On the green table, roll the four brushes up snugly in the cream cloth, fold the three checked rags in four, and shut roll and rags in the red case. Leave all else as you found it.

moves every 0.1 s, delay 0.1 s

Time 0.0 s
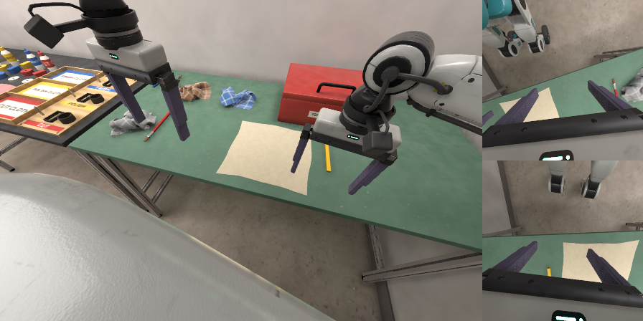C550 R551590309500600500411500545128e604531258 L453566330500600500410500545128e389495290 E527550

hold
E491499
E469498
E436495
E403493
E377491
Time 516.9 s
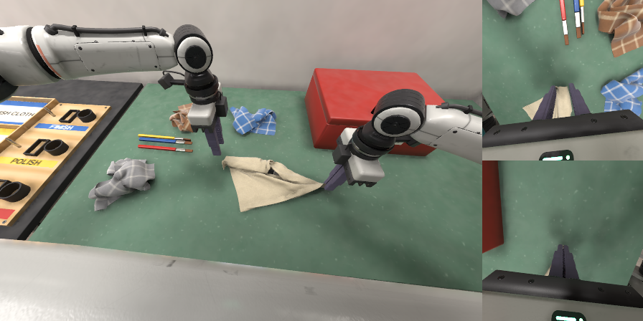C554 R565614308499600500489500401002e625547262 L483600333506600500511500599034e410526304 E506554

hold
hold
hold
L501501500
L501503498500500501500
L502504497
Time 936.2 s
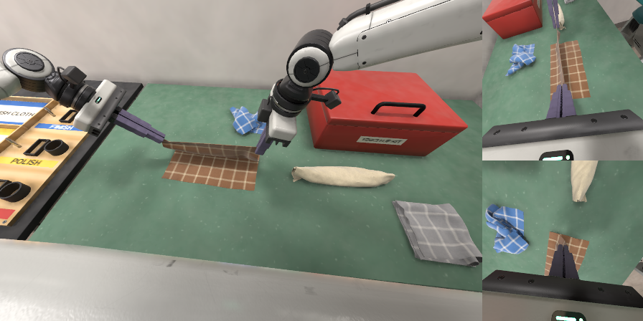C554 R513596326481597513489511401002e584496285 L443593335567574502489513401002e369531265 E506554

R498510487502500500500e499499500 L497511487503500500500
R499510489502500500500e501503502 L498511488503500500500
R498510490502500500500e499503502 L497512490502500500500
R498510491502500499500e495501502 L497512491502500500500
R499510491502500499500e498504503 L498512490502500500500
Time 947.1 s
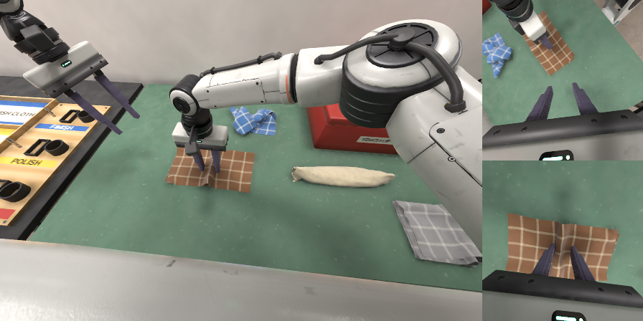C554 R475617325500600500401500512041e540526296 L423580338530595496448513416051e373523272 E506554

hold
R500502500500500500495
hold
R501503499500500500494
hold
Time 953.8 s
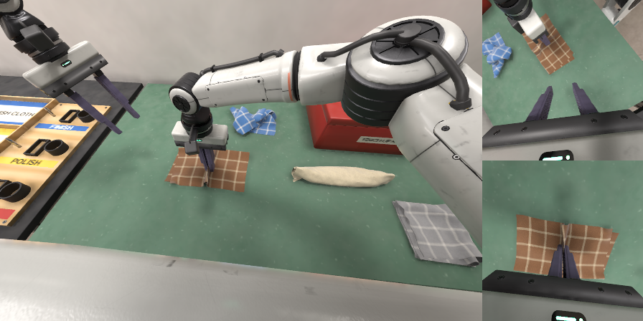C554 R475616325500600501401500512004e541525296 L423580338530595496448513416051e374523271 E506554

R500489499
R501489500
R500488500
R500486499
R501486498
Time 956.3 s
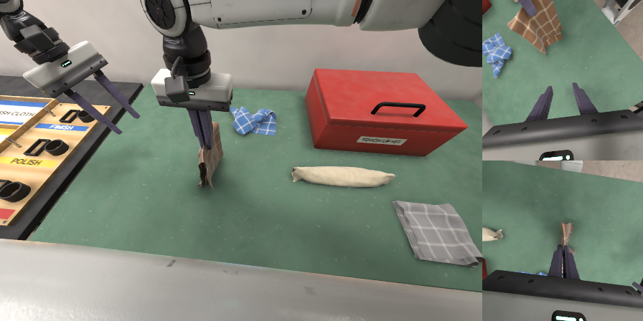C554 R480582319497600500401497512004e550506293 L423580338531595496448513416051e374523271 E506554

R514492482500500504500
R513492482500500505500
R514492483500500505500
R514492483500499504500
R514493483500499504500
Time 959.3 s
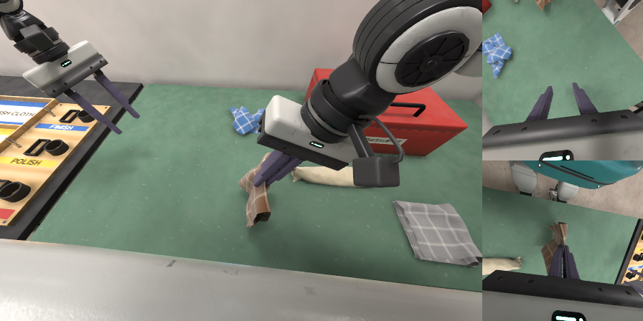C554 R510577292466594504407466511004e607505277 L423580338530595496448513416051e374523271 E506554

hold
hold
hold
hold
hold
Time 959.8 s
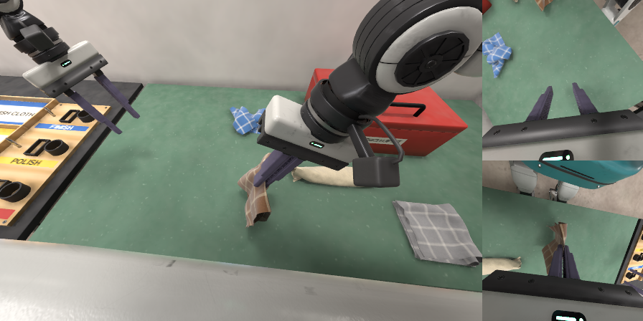C554 R510577292466594504407466511004e607505277 L423580338530595496448513416051e374523271 E506554

hold
hold
hold
hold
hold
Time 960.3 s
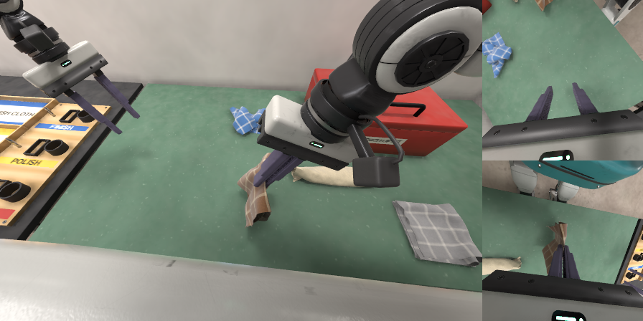C554 R510577292466594504407466511004e607505277 L423580338530595496448513416051e374523271 E506554

hold
hold
hold
hold
hold
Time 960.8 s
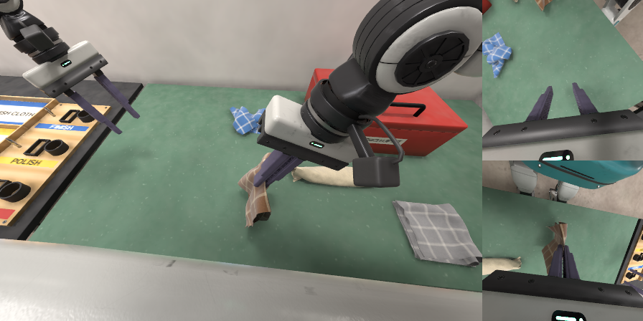C554 R510577292466594504407466511004e607505277 L423580338530595496448513416051e374523271 E506554

hold
R508502499501500502500
R515504498501500505500e523509483
R518505497501500506500
R517505497501500505500
R517506496500500505500
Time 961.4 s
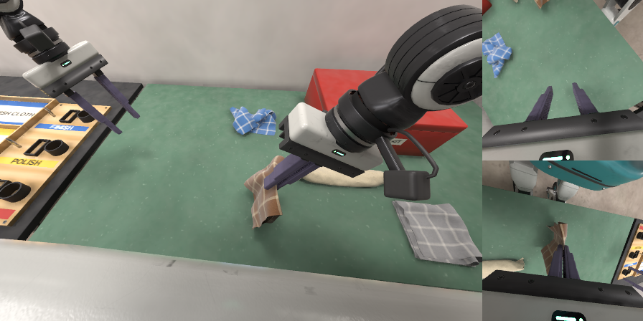C554 R516579291459591505409459510004e614508271 L423580338531595496448513416051e373523272 E506554

R518506497500500505500
R519505497500500504500
R520505497500500503500
R520505497500500502500
R520505497501500502500
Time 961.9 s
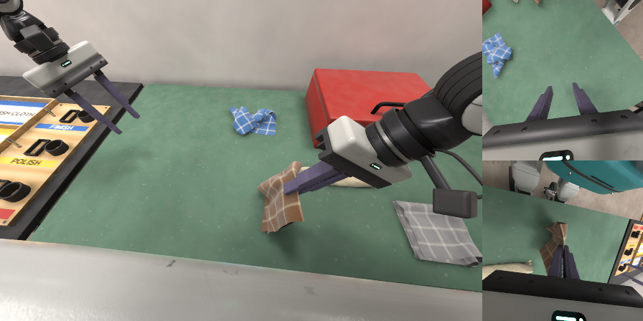C554 R526582289452588505413452510004e627518258 L423580338531595496448513416051e374523271 E506554

R520505497501500503500
R521505497500500503500
R521505497500500503500
R520506498500500503500
R520505498500500502500
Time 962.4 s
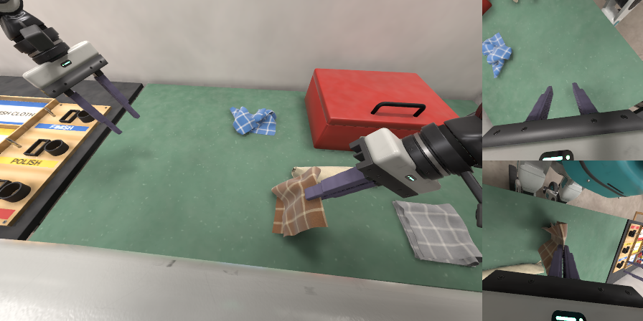C554 R538585287447584506416446509004e635526242 L423580338531595496448513416051e373523271 E506554

R520505497500500502500
R521505497500500503500
R521505497500500503500
R520505497500500503500
R520505498501500503500
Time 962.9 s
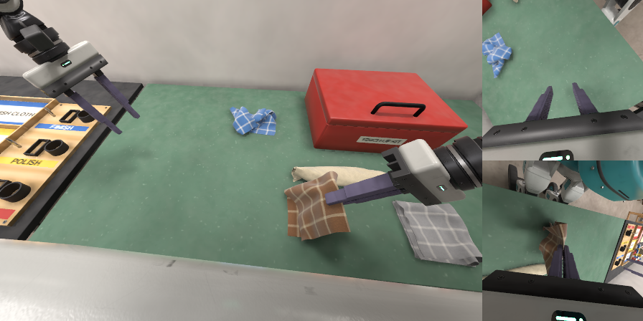C554 R549588286442581507419442509004e638532226 L423580338531595496448513416051e373523271 E506554

R521505498500500502500
R520506497500500502500
R519507497500500503500
R518509498500500503500
R517510499500500502500
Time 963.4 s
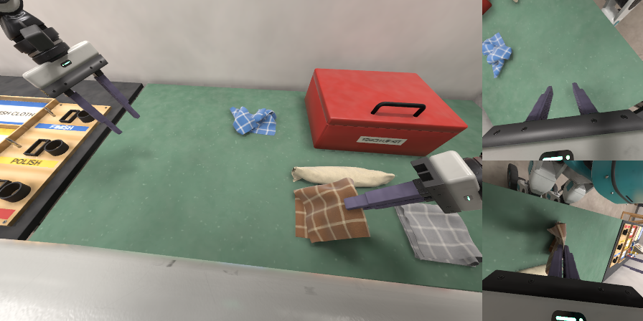C554 R560591284437578507423437509004e637535214 L423580338531595496448513416051e374523271 E506554

R516510498500500502500
R516510498500500502500
R517510498501500502500e497505489
R517510498501500502500e498505489
R517509498500500502500e498504492
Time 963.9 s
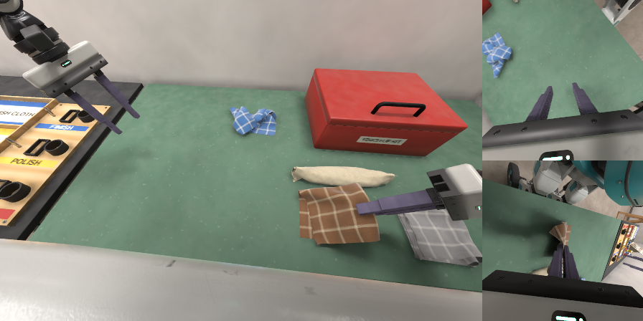C554 R569597283434575508426433508004e637537208 L423580338531595496448513416051e374523271 E506554

R517510498500500502500
R517510499500500503500
R517510498500500503500
R517509498500500502500
R515509498500500501500
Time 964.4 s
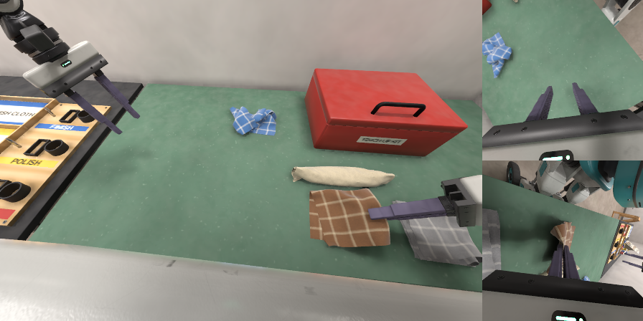C554 R578602283430571508429430508004e636538204 L423580338530595496448513416051e374523271 E506554

R513508498500500501500
R512507499500500501500
R513507499500500501500
R513508499500500501500
R512508498500500502500
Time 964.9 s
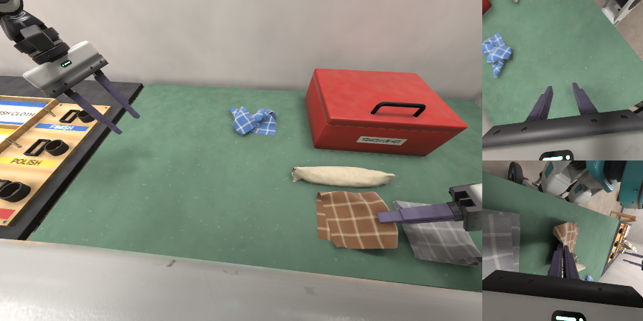C554 R586606282428569508431428508004e636538204 L423580338530595496448513416051e374523271 E506554

R512507498
R512507499501500501500
R512507499
R512507499500500501500
R507504499
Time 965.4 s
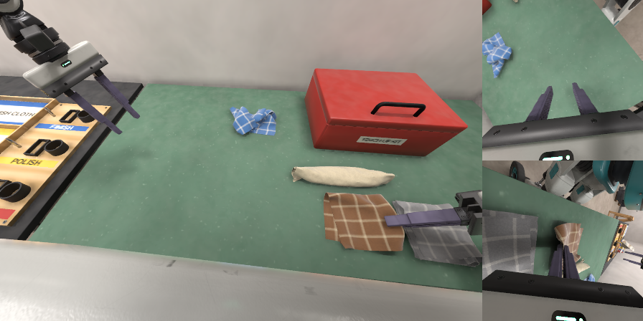C554 R592610281427567509433426507004e636538205 L423580338530595496448513416051e374523271 E506554

hold
R500500500
hold
R500500500500500500506
hold
R500499500500500500516
hold
R499499501500500500526
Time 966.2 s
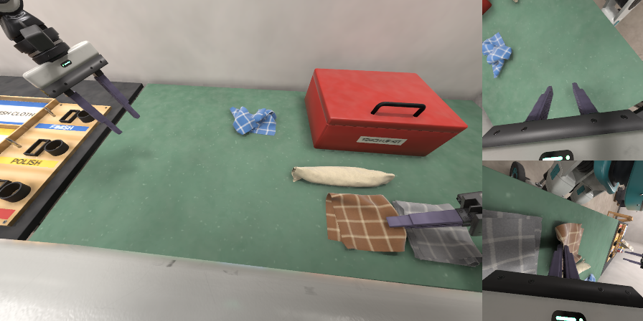C554 R594611281426567509433426507014e636538205 L423580338530595496448513416051e374523271 E506554

hold
R500499500
R504496500
R508492499499500499500
R510491499499500498500
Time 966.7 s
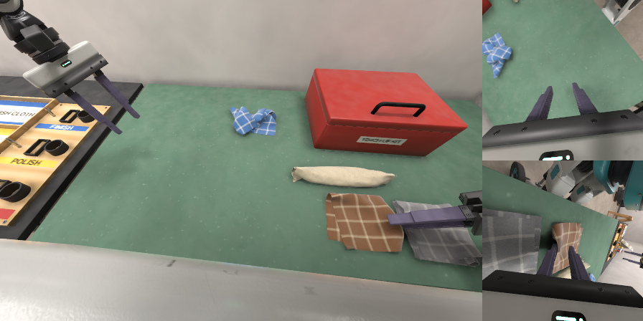C554 R594609281426567508433426507030e636538205 L423580338530595496448513416051e374523271 E506554

R510492498
R510491499500500499500
R510491499500500498503
R510491499500500498500
R509491499499500498504
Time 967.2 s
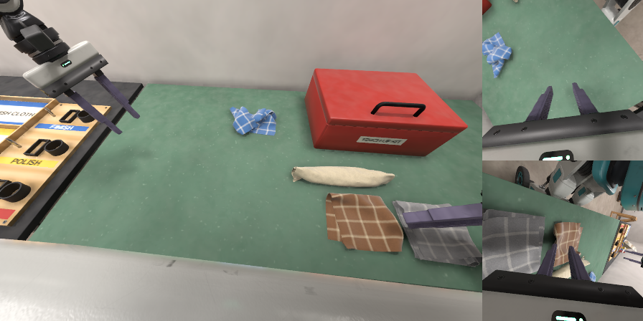C554 R600604280429570508431428508030e636538203 L423580338530595496448513416051e374523271 E506554

R504488502499500494500
R499485505499500490500
R496483506499500489500
R496483506499500489504
R496484506499500489500
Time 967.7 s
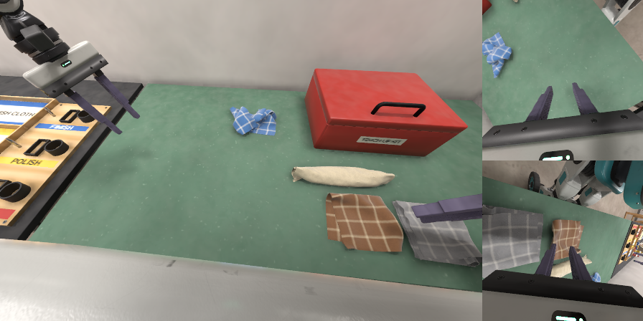C554 R601597282440580507421440509038e635538202 L423580338530595496448513416051e374523271 E506554

R496483505498500489500
R496483506498500489500
R496483507499500489504
R492484510499500490500
R489486513499500491500
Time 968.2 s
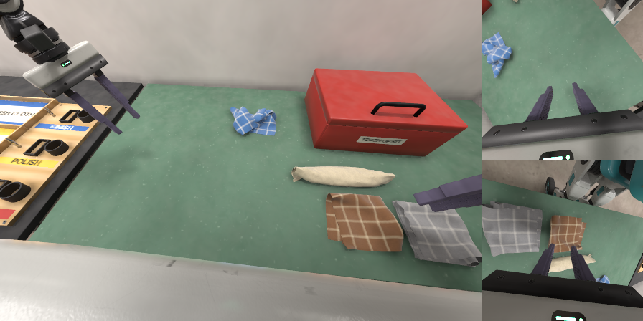C554 R599588285457590505411457510042e636536207 L423580338530595496448513416051e374523271 E506554

R487487515499500491500
R487486516499500491500
R487486516498499491500
R487486516499500491503
R488486516499500490500e497485532
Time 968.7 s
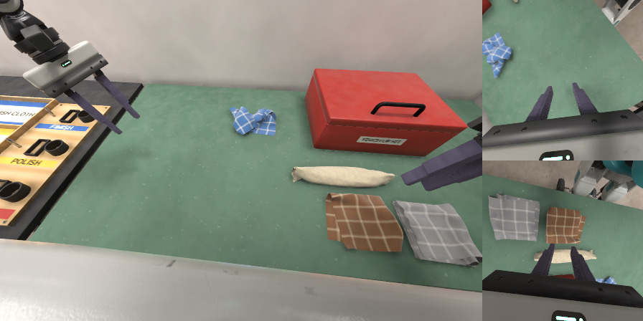C554 R592580294476597503404476511042e638532223 L423580338530595496448513416051e374523272 E506554

R489486514499500491500
R493491509500500495500
hold
R500500500500500500500
hold
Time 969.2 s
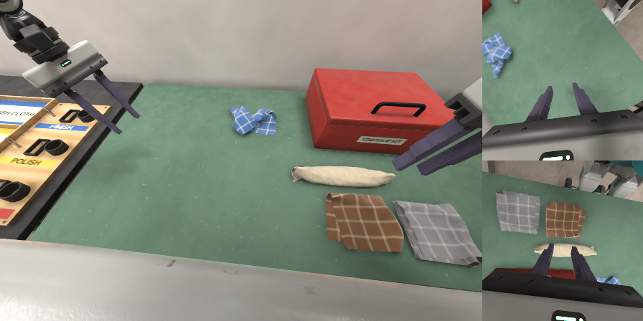C554 R588575299486599502402486511045e636526236 L423580338530595496448513416051e373523272 E506554

hold
hold
hold
L512502504502505502500
L523505508505509505500
L528506510506510506500
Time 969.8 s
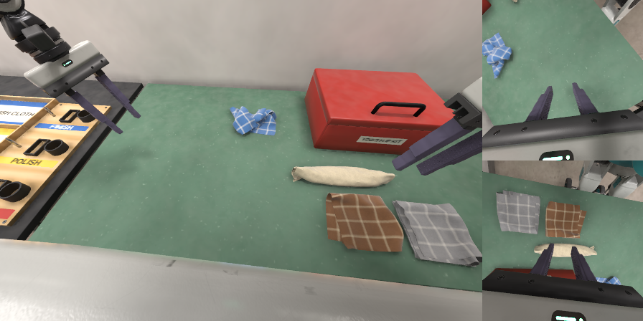C554 R588575299486599502402486512045e636526236 L425580338529595496446513417051e375522273 E506554

L527505509506510506500
L527505509506511506500
L527505510506511506500
L528505510506510506500e518491518
L527505510506510506500
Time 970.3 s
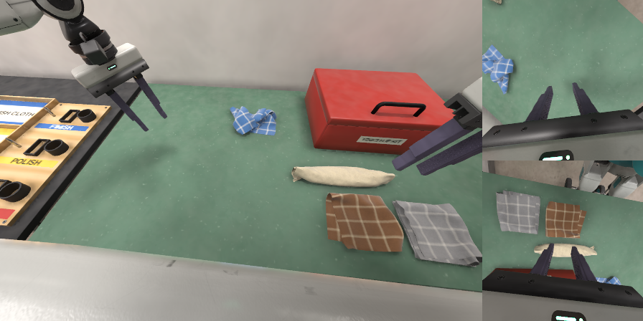C554 R588575299486599502402486512045e636526236 L440583344517598502428514432051e382519283 E506554

L527504510506510505500
L527504510506510505500
L527505510506510506500
L527505510506511506500
L528505510506511505500
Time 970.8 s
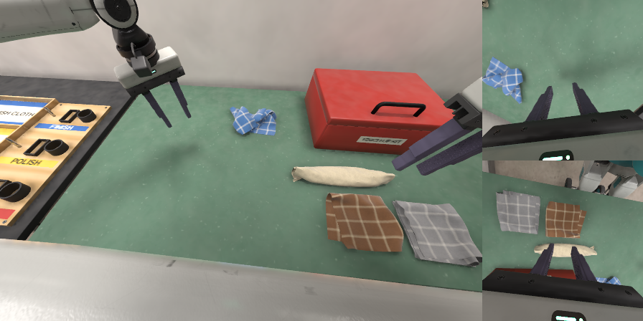C554 R588575299486599502402486512045e636526236 L455586349507599510415512448051e394516293 E506554

L528505510506510505500e525494514
L527507509504509504500
L526509508503509503500
L525511507503509502500
L525511507503510502500
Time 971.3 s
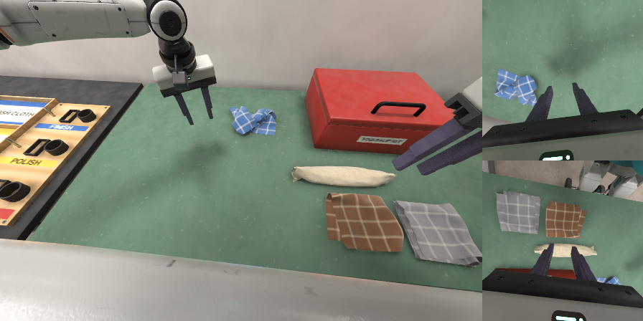C554 R588575299486599502402486512045e636526236 L470589354501598518406507466051e407515301 E506554

L526511507502509502500
L526512507502509502500
L526511507502509502500e523503508
L526511507502509502500e523504507
L526511507503509502500e523505506
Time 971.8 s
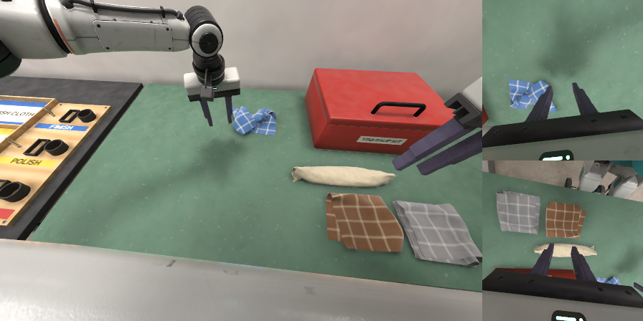C554 R588575299486599502402486512045e636526236 L485596358500598521401504484051e420518306 E506554

L525511507503510502500e524506506
L525511506502509502500
L524511506502508502500
L516512505502505501500
L506512503501502500500
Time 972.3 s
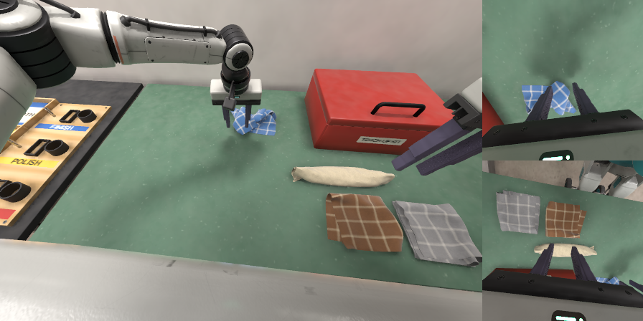C554 R588575299486599502402486512045e636526236 L498602362500597525400500501051e434522310 E506554

L501511503
L501511503
L501511502
L501512502
L501512502
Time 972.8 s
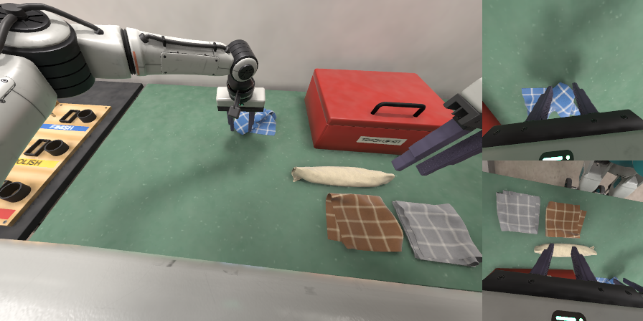C554 R588575299486599502402486512045e636526236 L500609363500597526400500503051e436526310 E506554

L501512503
L501511503
L501511502
L501506501
hold
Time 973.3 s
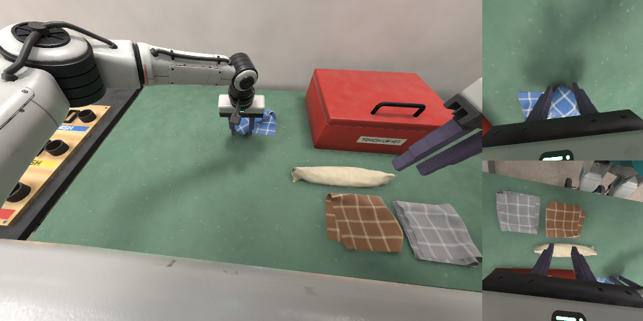C554 R588575299486599502402486512045e636526236 L501615365501597526400500502051e438530311 E506554

L500500500
hold
L500500500500500500493
L500500500
L500500501500500500485
hold
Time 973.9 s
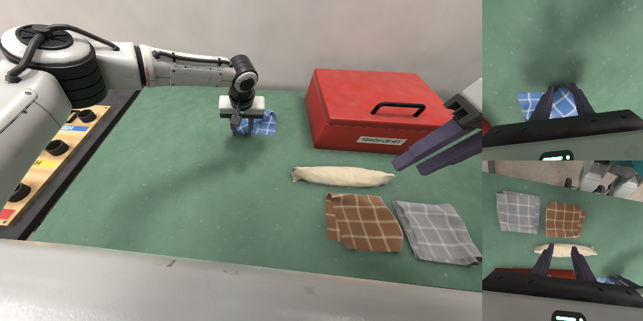C554 R588575299486599502402486512045e636526236 L501615365501597526400500502036e438530311 E506554

L500500501500500500490
L500500501500500500490
L500500501500500500490
L500500501500500500490
L500500501500500500494
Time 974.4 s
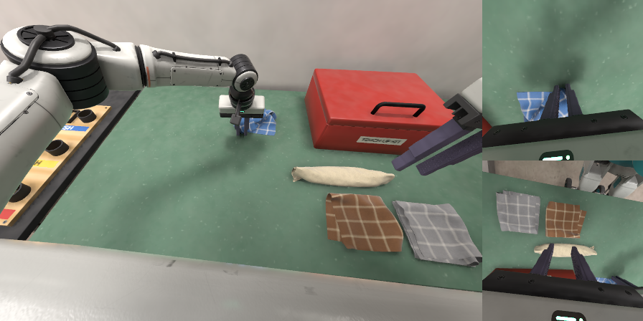C554 R588575299486599502402486512045e636526236 L501615365501597526400500503016e438530311 E506554

L501500502
Le503498500
hold
R500500500
hold
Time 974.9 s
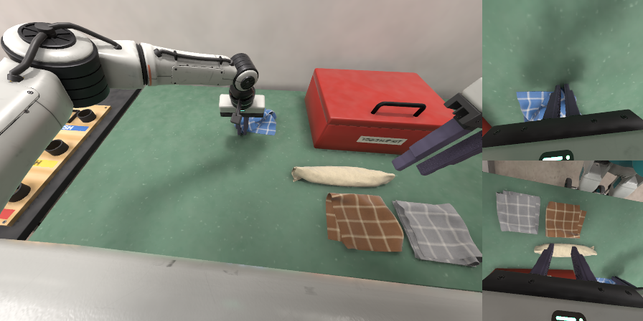C554 R588575299486599502402486512045e636526236 L501615366500597526400500503010e439530311 E506554

L500500500500500500495
L500500500500500500495
L500500500500500500495
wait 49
R495499502504496500500 L499492499
R490497505508492501500 L499484498
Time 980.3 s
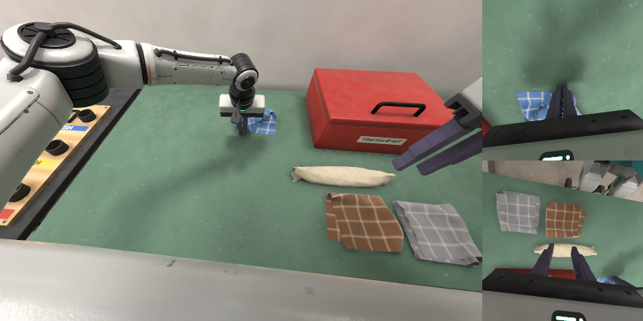C554 R588575299486599502402486512045e636526236 L501615366500597526400500503003e439530311 E506554

R489496505510490501500 L499480498
R489497506510490500500 L499481497
R488497506510490500500 L500480497
R488496505510490501500 L499480497500501500500e495487498
R488496505510491501500 L498480495501506499500e488485497
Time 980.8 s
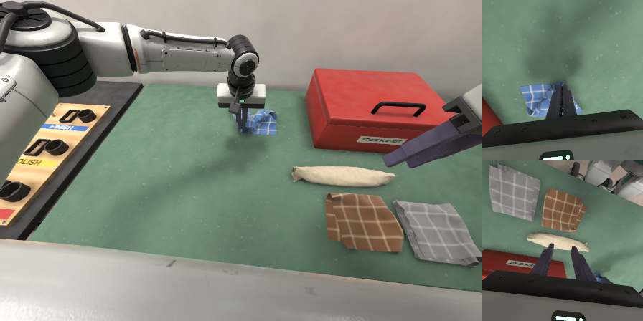C554 R582573302484597516401485492045e637527233 L501605365501597526400500503003e437525310 E506554

R488497505510491501500 L497480492501510499500
R488497505510490500500 L496480491501513499500
R488496506510490500500 L497479491502513499500
R488496505510491501500 L497478491502513499500
R488496505510491501500 L496479491502513500500
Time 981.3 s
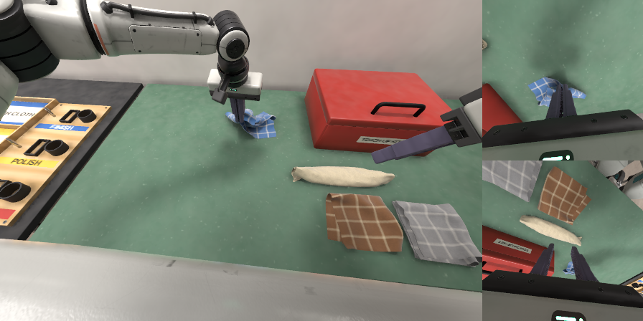C554 R575572305479593531405488471045e637528229 L499594361507596528402501521003e428518308 E506554

R488496505510490501500 L496479491502513499500
R488496505510490500500 L497480490502513499500
R488495505510491500500 L497479491502513499500
R488495505510491501500 L497479491502513499500e484490492
R487496504510490501500 L496480490501513500500
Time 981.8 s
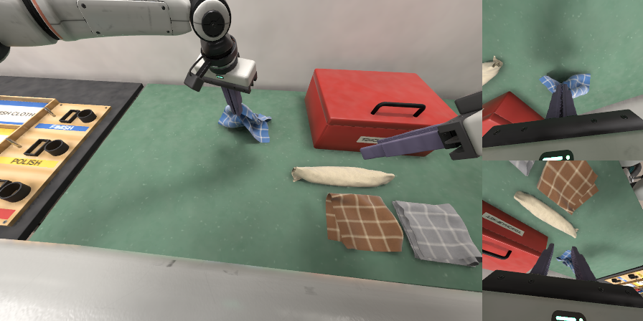C554 R569569308471585544412494453045e638530225 L498582355516594530411501545003e418514305 E506554

R487496504509490501500 L496479490502513500500
R487497505507490504500 L497479490502513499500
R486497507506490506500 L497480491502512499500
R486498507505490507500 L497483491501513498500
R486498507505489508500 L497487491501514498500
